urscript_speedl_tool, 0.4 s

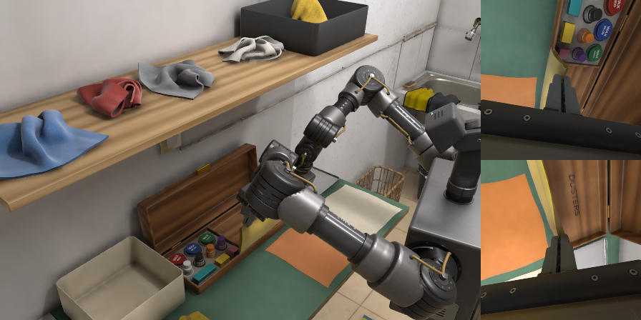R 160 880 1250, -25 94 22, -71 -33 62, 3. L 24 881 1092, -24 95 22, -71 -32 62, 2. Base. Camera 1060, 0 52 86, 100 0 0

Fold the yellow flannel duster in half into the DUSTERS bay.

speedl(in_tool([-0.084, 0.094, 0.037, -0.18, 0.00, -0.01]), a=5) # right
rq_move(249) # right
speedl(in_tool([-0.084, 0.093, 0.037, -0.18, 0.01, 0.00]), a=5) # left
rq_move(250) # left
set_base([0.000, 0.000, 0.000])
